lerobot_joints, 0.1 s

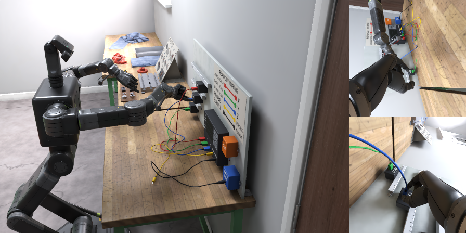R joints 91 -1 -92 63 46 -28 -24, 658 177 169, 88 3 -47, -4 100 -1, 7, tips 16 31 124, 17 61 125, 7 46 63, -10 43 56, -22 42 51. L joints 133 104 -114 139 -96 53 135, 372 329 192, 67 24 -70, -34 94 0, 20, tips 15 -22 124, 15 -71 125, 7 -44 74, -10 -41 66, -21 -39 60. Torso joints 295. Base. Camera 318 -1501 908, 14 89 -44, 99 -17 -3
{"right_j1.pos": 91.1, "right_j2.pos": -1.0, "right_j3.pos": -92.3, "right_j4.pos": 62.7, "right_j5.pos": 45.6, "right_j6.pos": -28.4, "right_j7.pos": -23.6, "right_grip.pos": 8, "right_thumb_x.pos": 16.4, "right_thumb_y.pos": 30.5, "right_thumb_z.pos": 124.3, "right_index_x.pos": 16.8, "right_index_y.pos": 60.5, "right_index_z.pos": 125.1, "right_middle_x.pos": 6.8, "right_middle_y.pos": 45.5, "right_middle_z.pos": 63.2, "right_ring_x.pos": -9.9, "right_ring_y.pos": 43.0, "right_ring_z.pos": 55.9, "right_little_x.pos": -21.8, "right_little_y.pos": 41.7, "right_little_z.pos": 50.9, "left_j1.pos": 133.0, "left_j2.pos": 103.7, "left_j3.pos": -113.9, "left_j4.pos": 139.4, "left_j5.pos": -96.1, "left_j6.pos": 52.6, "left_j7.pos": 135.0, "left_grip.pos": 21, "left_thumb_x.pos": 15.3, "left_thumb_y.pos": -22.3, "left_thumb_z.pos": 124.1, "left_index_x.pos": 15.2, "left_index_y.pos": -71.0, "left_index_z.pos": 125.2, "left_middle_x.pos": 6.7, "left_middle_y.pos": -43.7, "left_middle_z.pos": 74.1, "left_ring_x.pos": -9.7, "left_ring_y.pos": -40.8, "left_ring_z.pos": 66.4, "left_little_x.pos": -21.0, "left_little_y.pos": -39.4, "left_little_z.pos": 59.8, "t1.pos": 294.9, "forward.pos": 0.0, "left.pos": 0.0, "turn_left.pos": 0.0}

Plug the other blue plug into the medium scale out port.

{"right_j1.pos": 90.5, "right_j2.pos": -1.6, "right_j3.pos": -92.0, "right_j4.pos": 60.4, "right_j5.pos": 45.5, "right_j6.pos": -26.9, "right_j7.pos": -23.8, "right_grip.pos": 0, "right_thumb_x.pos": 18.0, "right_thumb_y.pos": 67.4, "right_thumb_z.pos": 107.4, "right_index_x.pos": 22.0, "right_index_y.pos": 26.6, "right_index_z.pos": 106.8, "right_middle_x.pos": 6.8, "right_middle_y.pos": 45.1, "right_middle_z.pos": 63.6, "right_ring_x.pos": -10.0, "right_ring_y.pos": 42.8, "right_ring_z.pos": 55.8, "right_little_x.pos": -21.1, "right_little_y.pos": 40.8, "right_little_z.pos": 51.7, "left_j1.pos": 132.9, "left_j2.pos": 103.5, "left_j3.pos": -114.1, "left_j4.pos": 139.1, "left_j5.pos": -96.1, "left_j6.pos": 52.4, "left_j7.pos": 135.0, "left_grip.pos": 20, "left_thumb_x.pos": 15.4, "left_thumb_y.pos": -22.1, "left_thumb_z.pos": 124.1, "left_index_x.pos": 15.2, "left_index_y.pos": -70.9, "left_index_z.pos": 125.2, "left_middle_x.pos": 6.6, "left_middle_y.pos": -43.3, "left_middle_z.pos": 73.9, "left_ring_x.pos": -9.8, "left_ring_y.pos": -40.7, "left_ring_z.pos": 65.8, "left_little_x.pos": -21.7, "left_little_y.pos": -39.5, "left_little_z.pos": 59.3, "t1.pos": 294.8, "forward.pos": 0.1, "left.pos": 0.1, "turn_left.pos": 0.0}
